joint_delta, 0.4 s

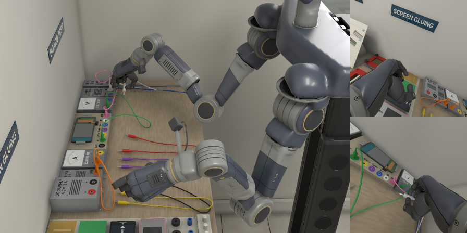R joints -8 40 35 92 -17 -85 -30, 563 -358 120, -1 -19 -98, 99 -11 1, 0, tips 18 36 106, 19 56 108, 7 45 63, -10 43 56, -22 42 51. L joints 26 26 8 117 34 -90 40, 514 296 243, 50 -63 -59, -78 -62 0, 14, tips 17 -27 106, 17 -68 108, 6 -44 74, -10 -40 66, -21 -39 60. Torso joints 615. Base. Camera 430 1170 999, -3 -83 -55, -100 3 1

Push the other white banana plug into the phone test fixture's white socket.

R446464388493397592466500t501506497i501494497m500500500r500499500l500500500 L500500500500500500500501t499500500i500500500m500500500r500500500l500500500 B500500500
